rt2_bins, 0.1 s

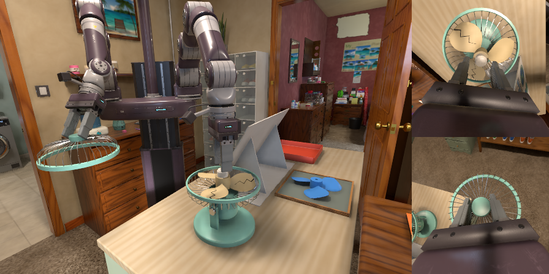R 467 -119 278, 62 -16 -77, -25 -97 0, 42. L 539 290 194, 0 0 -100, -98 -21 0, 48. Base. Camera 1057 235 407, -96 2 -26, 4 100 -5

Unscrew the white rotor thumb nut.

0 128 128 128 128 128 128 169 128 128 124 128 128 128 125 128 128 128
